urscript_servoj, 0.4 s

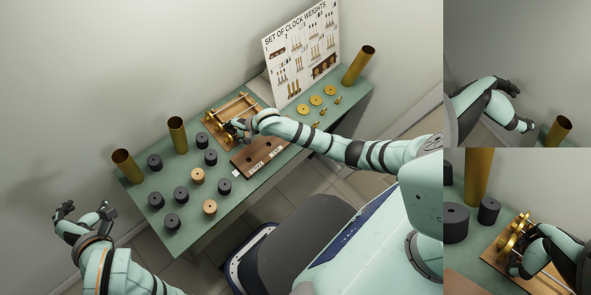R joints 23 18 -25 93 33 -73 63, 512 -116 28, 1 27 -96, 100 -6 0, 10, tips 14 23 91, 15 55 92, 5 36 62. L joints 22 17 27 136 58 -121 105, 468 354 322, 63 -44 -64, -57 -82 0, 58, tips 13 -4 104, 20 -74 106, 6 -74 105. Torso joints 281. Base. Camera 186 235 866, 34 -31 -89, -65 -76 2
servoj([0.3968, 0.3158, -0.4353, 1.6263, 0.5833, -1.2768, 1.0916]) # right
rq_move(222) # right
set_thumb([0.014, 0.023, 0.091]) # right
set_index([0.015, 0.055, 0.092]) # right
set_middle([0.005, 0.036, 0.062]) # right
servoj([0.3893, 0.2897, 0.4759, 2.3689, 1.0133, -2.1130, 1.8406]) # left
rq_move(72) # left
set_thumb([0.013, -0.004, 0.104]) # left
set_index([0.020, -0.074, 0.106]) # left
set_middle([0.006, -0.074, 0.105]) # left
set_torso([0.281])
set_base([0.000, 0.000, 0.0000])

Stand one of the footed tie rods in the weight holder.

servoj([0.3948, 0.3154, -0.4360, 1.6261, 0.5797, -1.2735, 1.0915]) # right
rq_move(242) # right
set_thumb([0.014, 0.028, 0.091]) # right
set_index([0.015, 0.050, 0.092]) # right
set_middle([0.005, 0.037, 0.062]) # right
set_index([0.020, -0.075, 0.106]) # left
set_middle([0.006, -0.075, 0.105]) # left
set_base([0.000, 0.000, -0.0003])
